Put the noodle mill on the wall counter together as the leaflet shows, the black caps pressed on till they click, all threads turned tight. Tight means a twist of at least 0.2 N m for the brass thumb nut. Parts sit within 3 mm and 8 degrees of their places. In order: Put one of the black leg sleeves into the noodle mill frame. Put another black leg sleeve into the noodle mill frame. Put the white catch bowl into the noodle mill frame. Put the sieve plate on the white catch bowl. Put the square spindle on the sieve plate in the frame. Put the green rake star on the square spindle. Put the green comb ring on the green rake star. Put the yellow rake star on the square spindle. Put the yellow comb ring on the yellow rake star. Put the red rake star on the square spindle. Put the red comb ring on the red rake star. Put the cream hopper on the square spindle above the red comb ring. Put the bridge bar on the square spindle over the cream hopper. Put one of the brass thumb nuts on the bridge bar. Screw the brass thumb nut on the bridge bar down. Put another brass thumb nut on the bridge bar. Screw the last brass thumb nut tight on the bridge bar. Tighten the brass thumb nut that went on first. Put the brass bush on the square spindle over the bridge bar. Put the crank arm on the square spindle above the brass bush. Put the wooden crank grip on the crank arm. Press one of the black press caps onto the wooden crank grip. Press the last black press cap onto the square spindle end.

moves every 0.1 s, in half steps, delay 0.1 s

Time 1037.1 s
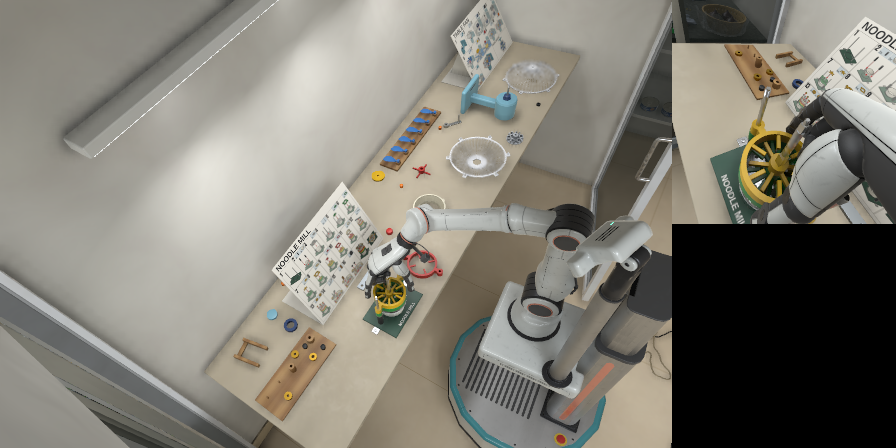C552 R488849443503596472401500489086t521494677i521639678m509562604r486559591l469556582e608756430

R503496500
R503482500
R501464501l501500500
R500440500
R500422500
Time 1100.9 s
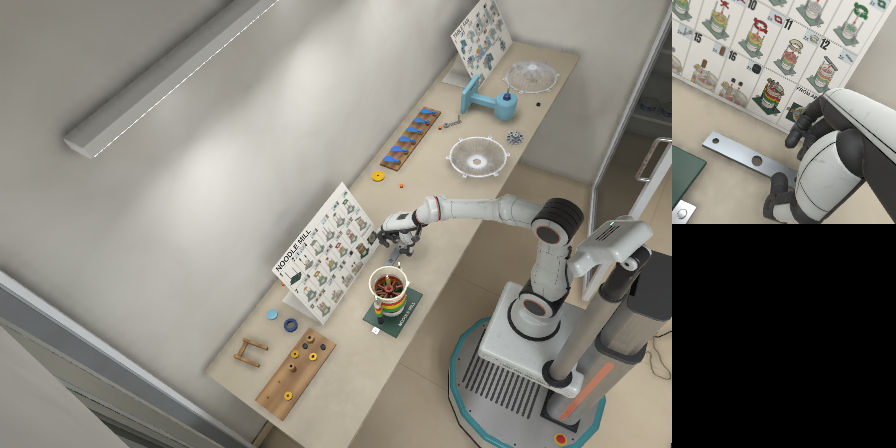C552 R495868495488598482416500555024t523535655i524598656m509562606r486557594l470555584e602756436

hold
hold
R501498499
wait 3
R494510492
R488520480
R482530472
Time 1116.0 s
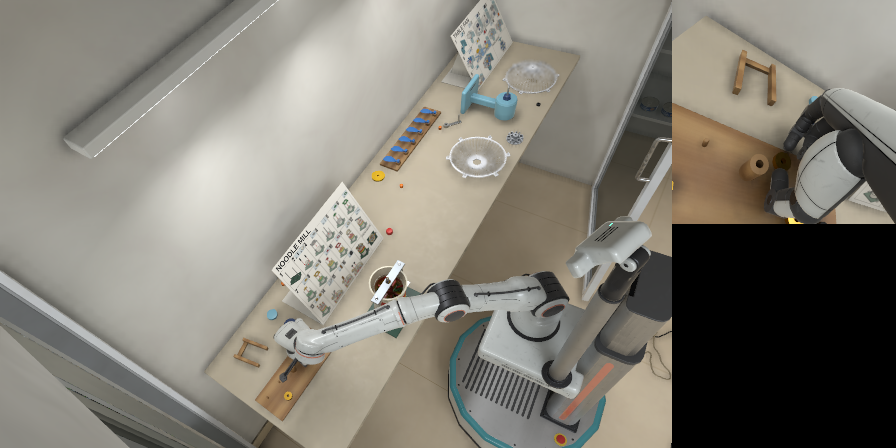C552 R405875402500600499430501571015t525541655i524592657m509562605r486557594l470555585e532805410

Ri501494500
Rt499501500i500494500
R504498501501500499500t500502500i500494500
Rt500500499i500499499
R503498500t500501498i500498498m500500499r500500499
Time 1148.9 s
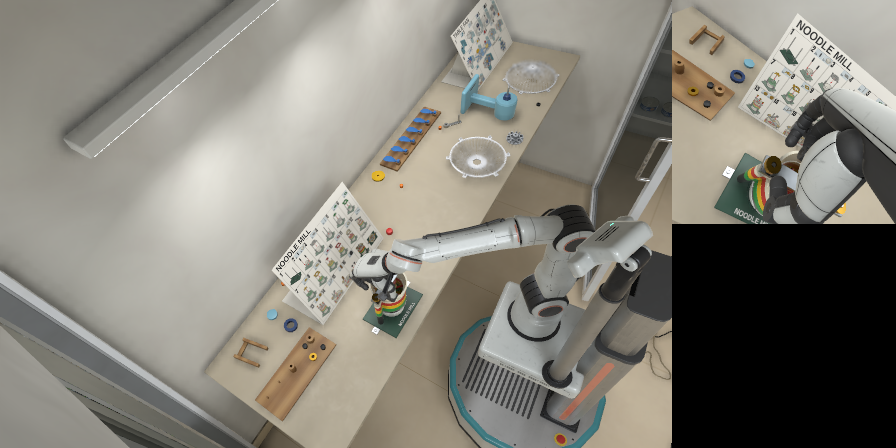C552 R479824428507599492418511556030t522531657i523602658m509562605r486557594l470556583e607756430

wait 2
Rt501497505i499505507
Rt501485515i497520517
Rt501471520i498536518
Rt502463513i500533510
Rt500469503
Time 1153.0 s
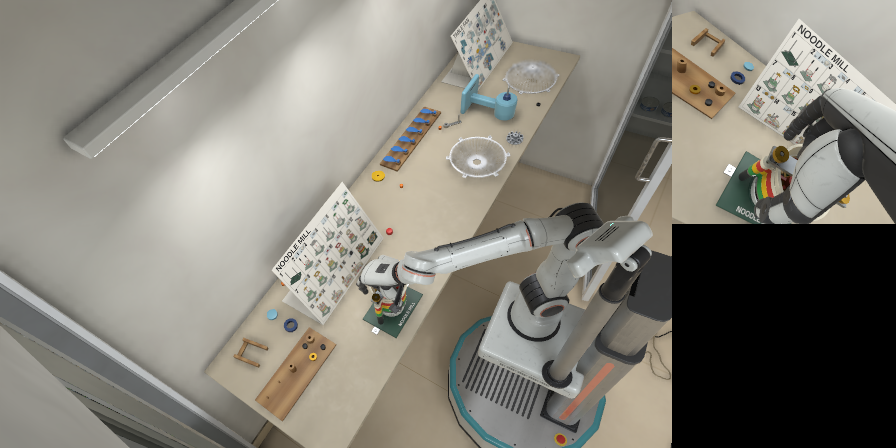C552 R483826425501600498417502556062t522509677i522623678m509562604r486557592l470556583e613756430

Rt500497500i500505500m500500501r500500501l500500502
Ri500504500m500500501
Rt500500499i500498500
Rt500507500i500493500
Rt500502500i500499500l501500500
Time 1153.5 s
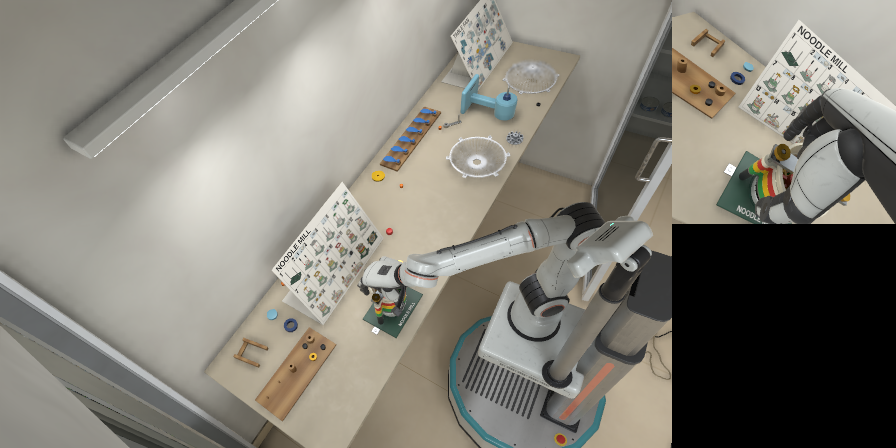C552 R484827424501600499417501556062t522509677i522623678m509562605r486557593l469556585e615756431

Rt500512500i500490500m500500497r500500498l501500498
Rt500503500i500496500m501500500r500500501l501500500
Rt500503500m500500501r500500501
R504498501t500499500
R520498505
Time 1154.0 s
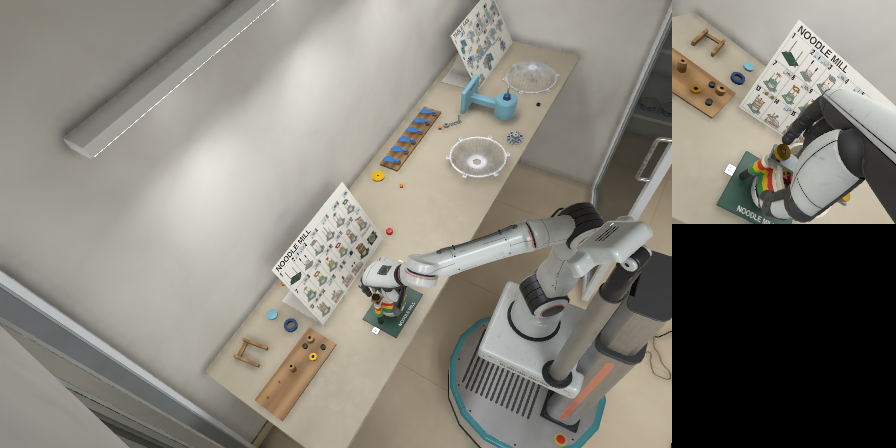C552 R484827424501600499417501556051t522517677i522616678m509562605r486557594l470556585e615756431

R534498508
R540498505
R537498496i500497500
R529498484
R522498474i500494500
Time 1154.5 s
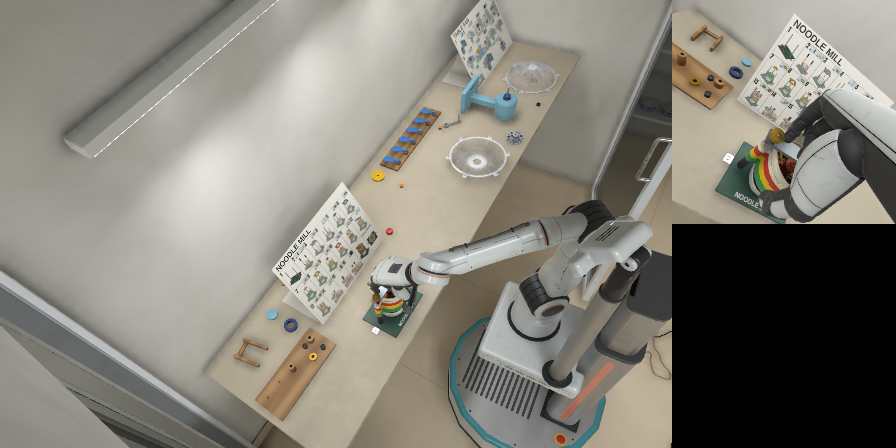C552 R492826425500600499417500556053t522517677i521620678m509562606r486557594l470556585e622757432

R508498469i501493500
R496498466i502494500
R482498469i504497500
R470500477
R467500491i502503500
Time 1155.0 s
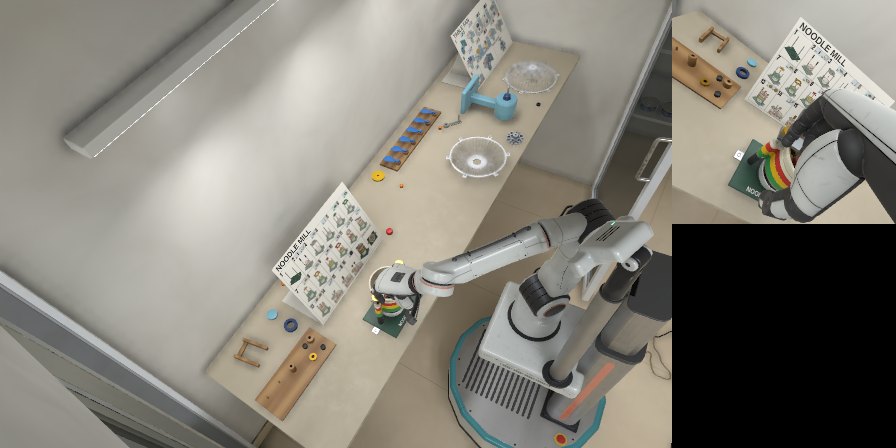C552 R492826417500600500417501556048t522517677i522610678m509562606r486557594l470556585e621757433

R469500506i501506500
R474498519i500508500
R481498529i499508500
R492498534i498508500
R505500538i497506500
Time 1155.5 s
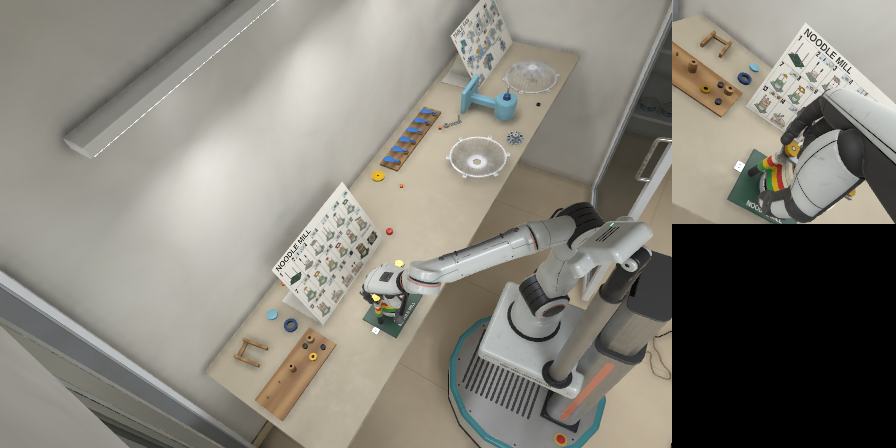C552 R485826419501600499417501555051t522517677i524616678m509562606r486557594l470556585e614756431

R519500532i497503500
R529498522i498500500
R531498508i500497500
R532498498i500495500
R528500485
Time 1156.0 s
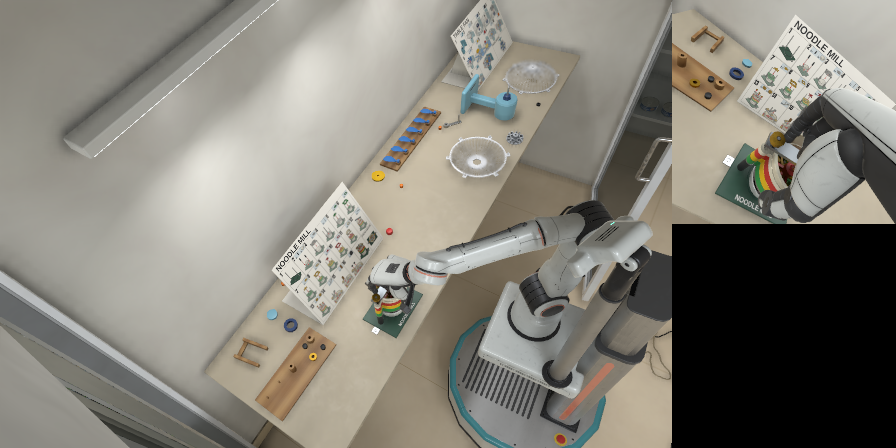C552 R490826425500600499417501556053t522517677i520621678m509562606r486557594l470556585e620757432

R521500475i501494500
R508500469i502493501
R496498466i503494501
R482500469i504496501
R470500477
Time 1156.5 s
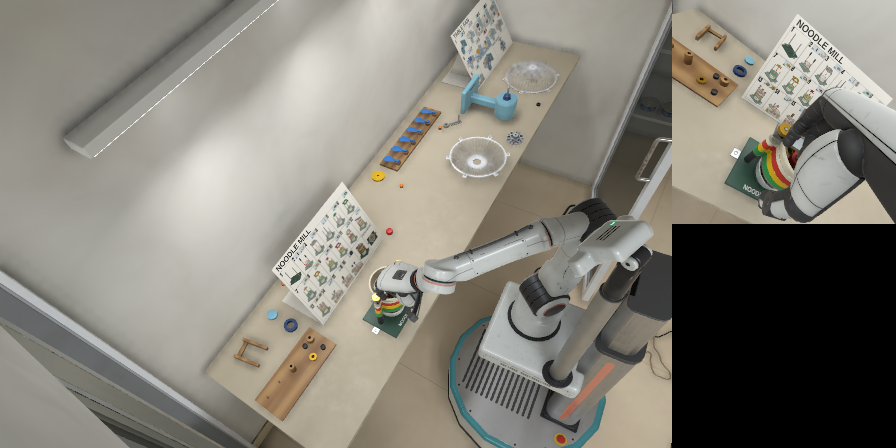C552 R494826419500600499418500557049t522517677i520612678m509562606r486557594l470556585e623757434

R467500491i502503500
R468500505i501506500
R472500518i500508500
R478500529i499509500
R494498536i498508500
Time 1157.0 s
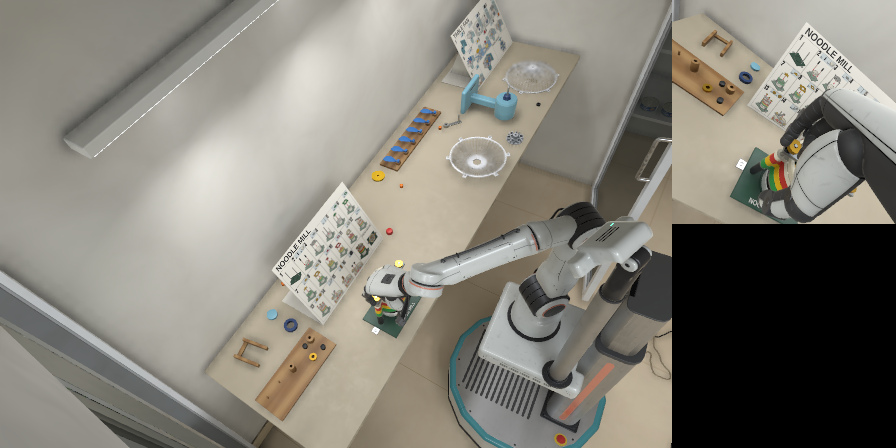C552 R486827418501600499417501555049t522517677i524612678m509562606r486557594l470556585e615756431

R505498538i497507500
R518498534i497503499
R529498522i498499499
R533498509i500497500
R532498498
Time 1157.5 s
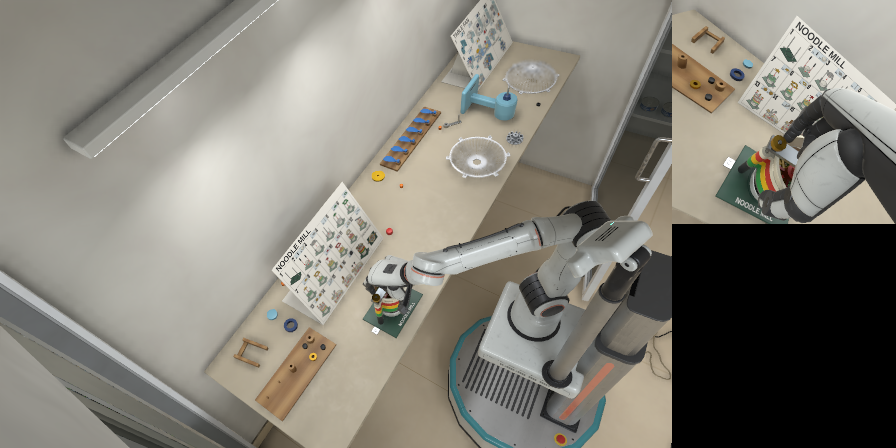C552 R489826425500600499417501556053t522517677i520621677m509562606r486557594l470556585e619756432

R526500484i501496501
R521500475i501494500
R508500469i502493500
R496500466i502493500
R482500469
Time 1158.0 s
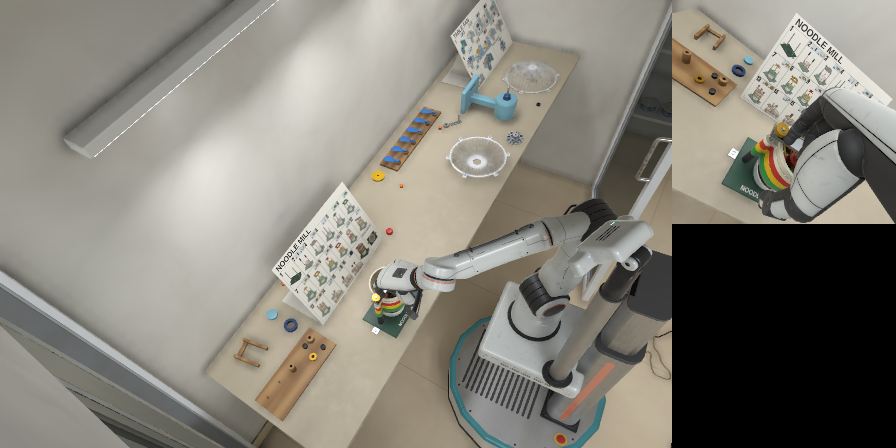C552 R494826421500600500418500557051t522517677i518615677m509562606r486557594l470556585e623757434

R471500475i504500501
R467500491i502503501
R468498505i501506500
R474498519i500507500
R479498530i499508500
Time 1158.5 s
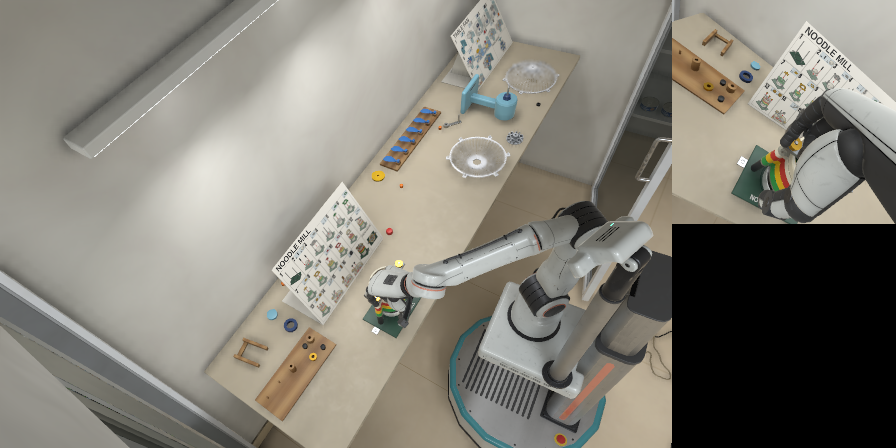C552 R487826417501600499417501556048t522517677i523610678m509562606r486557594l470556585e616756432

R491498536i498508500
R505500538i498507500
R519500532i497503500
R529498522i498500500
R533498509i499499500
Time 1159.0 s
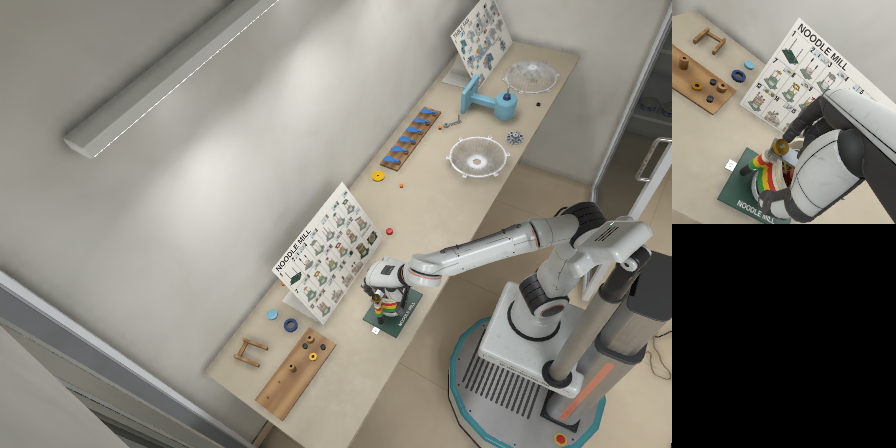C552 R487827425501600499417501555053t522517677i521621678m509562606r486557594l470556585e617756431

R532498498i500497500
R528500485i500496500
R521500475
R508500469i501495500
R496498466i502494500
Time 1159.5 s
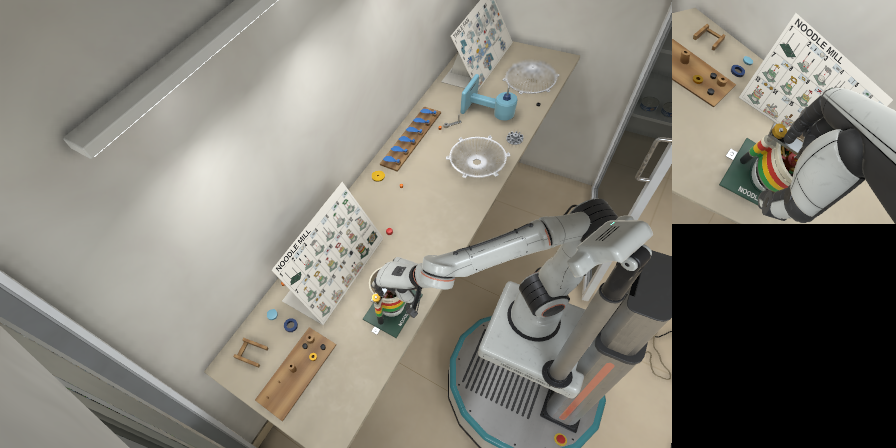C552 R494827422500600499417500556053t522517677i519619678m509562606r486557594l470556585e624757433

R482498469
R468500472i504499500
R466502489i503502500
R468500505i502504500
R474500519i500506500
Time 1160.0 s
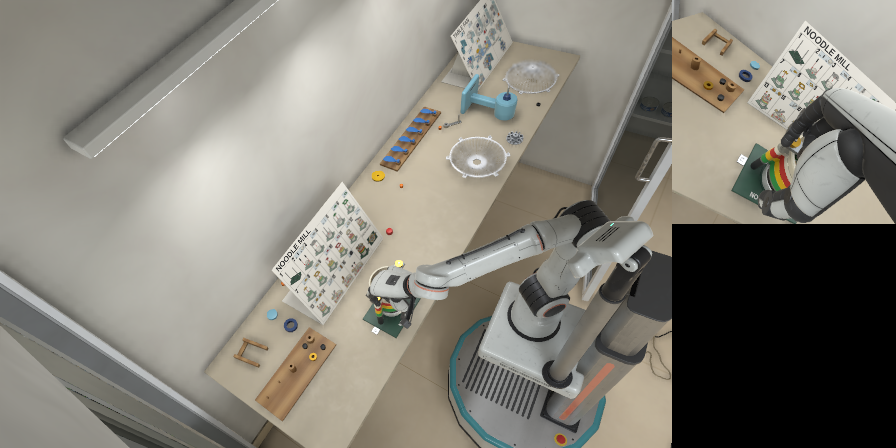C552 R489826416501600500417501556048t522517677i523610677m509562606r486557594l470556585e617756432

R481500529i499507501
R492500537i498508501
R502500538i498508500
R506500525i497503500
hold
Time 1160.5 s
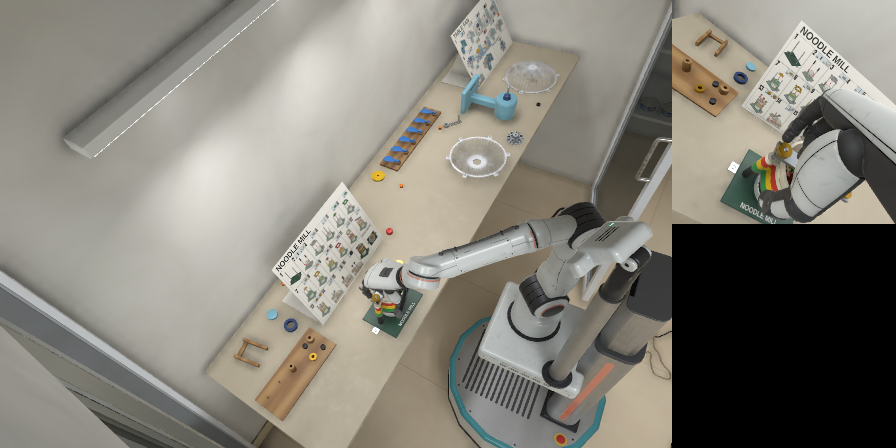C552 R485826423501600499417501555053t522517677i522620678m509562606r486557594l470556585e615756431

Ri500498500
R501500501i501497500
hold
Ri500497500
R509500505
R519500512i500497500
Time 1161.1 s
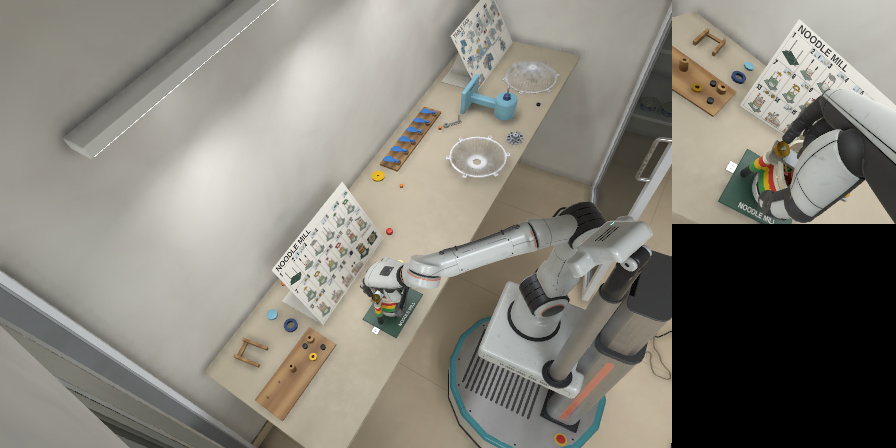C552 R485827423501600499417501556052t522517677i521618678m509562606r486557594l470556585e616756431

R529500513501500501500i500496500
R534498505
R534498491i500495500
R526498478i501495500
R515500473499500499500
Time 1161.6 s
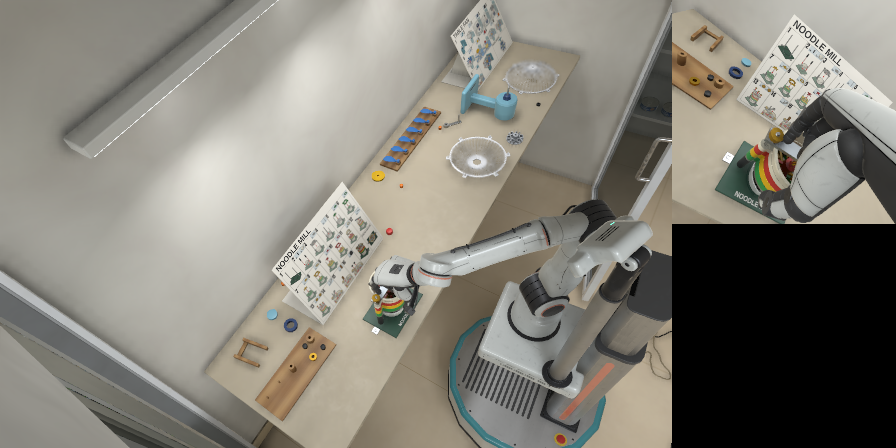C552 R492827424499600500417499556052t522517677i520618678m509562606r486557594l470556585e623757433

R503500467i501495500
R489500468i502496500
R477500469
R467502482i503502500
R466500498i501504500
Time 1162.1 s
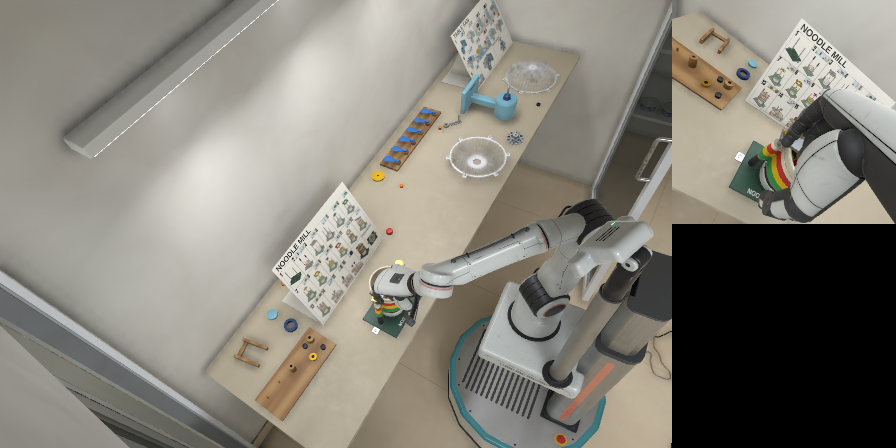C552 R491827417500600500417500556048t522517677i522610678m509562606r486557594l470556585e620757433

R475498503i501506500
R484494499i500509501
R491486497499498501500t500506500i499494501
R496476502500496503500t500512500i499489500
R495478514500488500500t500513500i499488500
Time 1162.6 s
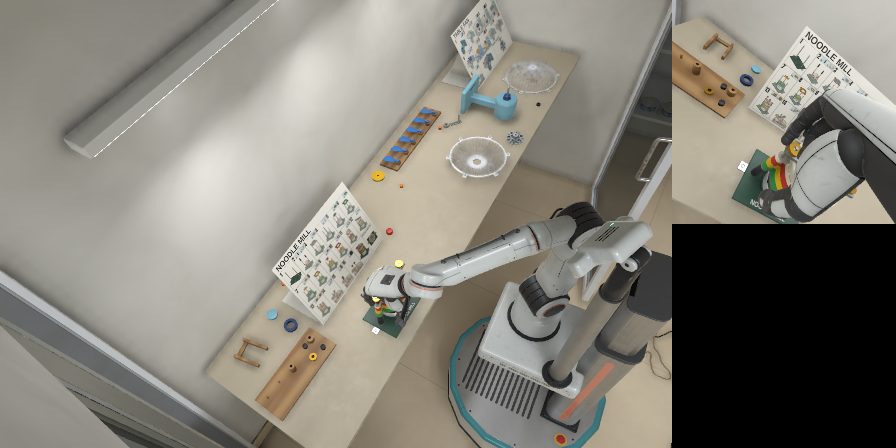C552 R485825416500600499417500555045t522520677i522610679m509562606r486557594l470556585e615756431

R489490526500478500500t499512500i499489500
R484500534500470500500t499510500i499490500
R483500539499466501500t500509500i500493500
R483500539499468501500t500504500i500496500
R484500534499472501500t500501499i500496499
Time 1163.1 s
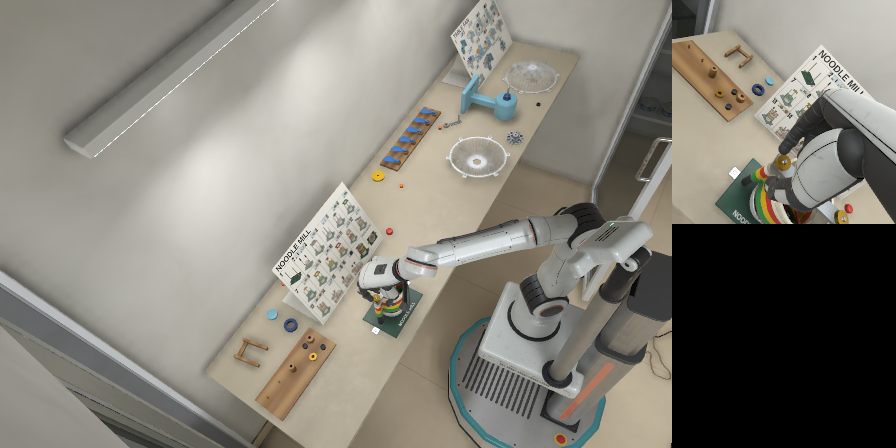C552 R481823423501600500406501533020t521537677i522596679m509562606r486557594l470556585e616756431

R488504527500478503500t500501500i500499500
R493512519500486503500t500501500
R499520507
R500522503
R501518501
